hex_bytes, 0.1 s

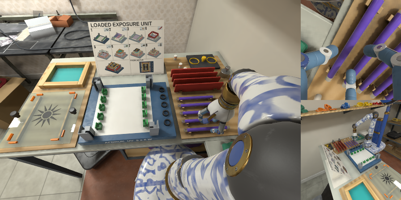R 260 515 260, -1 100 -1, -8 1 100, 46, tips 0 -31 147, 27 15 147, -27 15 147. Base. Head -5 53. Camera 580, 0 80 60, 100 0 0

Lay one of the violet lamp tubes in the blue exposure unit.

80C801870800800800BCC8008338007CA7E67FF8367E67FF800800800800800
